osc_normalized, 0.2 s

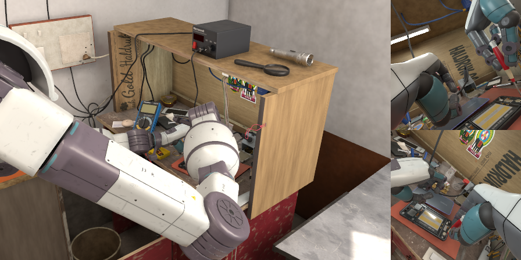R 739 -19 860, 3 5 -100, 94 33 4, 0, tips 22 44 153, 24 70 155, 9 56 79. L 791 97 827, 69 -31 -65, -65 11 -75, 0, tips 24 -45 133, 27 -72 136, 9 -54 92. Base. Camera -75 -854 1592, 58 66 -47, 76 -65 3

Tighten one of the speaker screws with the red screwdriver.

[0.006, -0.005, -0.004, -0.001, 0.004, 0.257, 1.00, 0.000, 0.000, 0.000, 0.000, 0.000, 0.000, 0.000, 0.000, 0.000, 0.000, 0.000, 0.000, 0.000, 0.000, 0.000, 1.00, 0.000, 0.000, 0.000, 0.000, 0.000, 0.000, 0.000, 0.000, 0.000, 0.000, 0.000, 0.000]
